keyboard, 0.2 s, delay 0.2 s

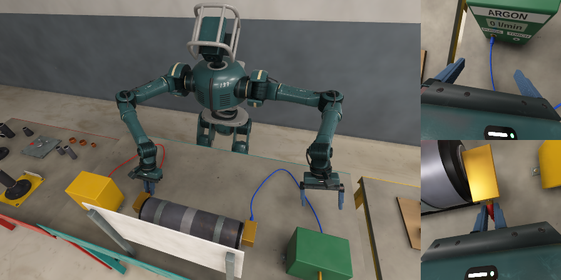R -330 832 506, -12 92 -37, -96 0 30, 14. L 358 760 384, 10 87 -48, -93 26 27, 110. Base. Camera 918, -5 71 70, 100 7 0

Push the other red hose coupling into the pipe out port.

R> x14
